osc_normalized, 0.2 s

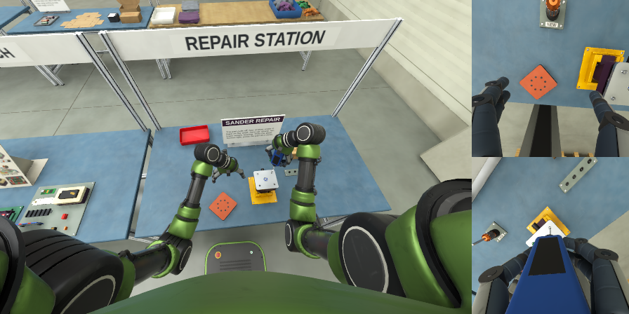R 485 -222 281, -2 1 -100, -59 -81 1, 35, tips 0 -27 144, 12 25 145, -12 25 146. L 444 6 210, 0 0 -100, 3 -100 -1, 126, tips 0 72 146, 12 -71 147, -12 -71 147. Base. Head -4 58. Camera 103 -6 944, 53 -4 -85, -7 -100 0

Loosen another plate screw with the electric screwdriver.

[0.000, 0.003, -0.030, 0.000, 0.000, 0.000, 0.68, 0.000, 0.000, 0.000, 0.000, 0.000, 0.000, 0.000, 0.000, 0.000, 0.000, 0.000, 0.000, 0.000, 0.000, 0.000, -0.99, 0.000, 0.000, 0.000, 0.000, 0.000, 0.000, 0.000, 0.000, 0.000, 0.000, 0.000, 0.000, 0.000, 0.000]
